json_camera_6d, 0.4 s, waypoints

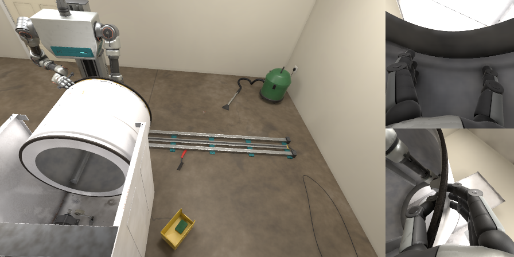R -830 -289 1346, 74 33 -58, -35 -55 -76, 9, tips 0 -22 146, 23 -6 140, 0 5 144, -23 3 144. L -539 37 1056, 1 44 -90, 94 30 16, 126, tips 0 77 144, 23 -74 147, 0 -74 147, -23 -74 146. Base. Camera 1725, 8 -69 -72
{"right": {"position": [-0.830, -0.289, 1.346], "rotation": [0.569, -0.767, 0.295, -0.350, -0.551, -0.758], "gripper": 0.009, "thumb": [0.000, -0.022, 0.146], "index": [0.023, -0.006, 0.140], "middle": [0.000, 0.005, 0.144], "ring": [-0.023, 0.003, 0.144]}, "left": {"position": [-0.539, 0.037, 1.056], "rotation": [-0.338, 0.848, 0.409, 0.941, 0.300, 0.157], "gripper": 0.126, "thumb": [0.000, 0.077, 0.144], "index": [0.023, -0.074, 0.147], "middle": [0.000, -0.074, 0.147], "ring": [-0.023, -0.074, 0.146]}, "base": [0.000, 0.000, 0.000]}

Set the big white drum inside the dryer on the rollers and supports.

{"right": {"position": [-0.829, -0.256, 1.302], "rotation": [0.563, -0.772, 0.296, -0.354, -0.549, -0.757], "gripper": 0.000, "thumb": [0.000, 0.016, 0.126], "index": [0.023, -0.007, 0.139], "middle": [0.000, -0.010, 0.137], "ring": [-0.023, -0.010, 0.137]}, "left": {"position": [-0.539, 0.064, 1.002], "rotation": [-0.313, 0.859, 0.404, 0.950, 0.279, 0.143], "gripper": 0.126, "thumb": [0.000, 0.078, 0.144], "index": [0.023, -0.074, 0.147], "middle": [0.000, -0.074, 0.147], "ring": [-0.023, -0.099, 0.132]}, "base": [0.000, 0.000, 0.000]}
